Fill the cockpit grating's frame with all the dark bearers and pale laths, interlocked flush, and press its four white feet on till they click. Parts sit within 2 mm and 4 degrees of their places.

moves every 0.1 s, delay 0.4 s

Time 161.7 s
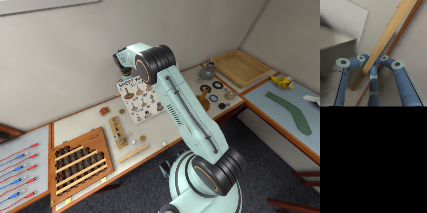C556 R442650387502600504463497593016t500479647i510507647m486508646e491556323

R471495443
R477494440499499500500
R481494439499499500500
R482495437
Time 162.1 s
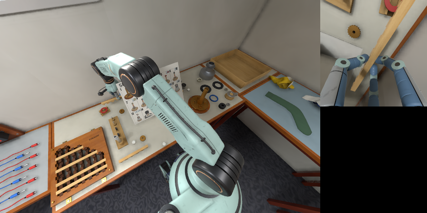C556 R421651368504600502459500591016t500479647i510507647m486508646e481558314

R483496437499499500500
R484497437
R484497437499499501500
R484498437499499501500
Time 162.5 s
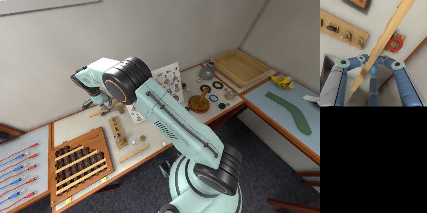C556 R411649342503600502457500590016t500479647i510507647m486508646e477549301

R485500438499499500500
R485501437499499500500
R485505437
R485509438498499501500
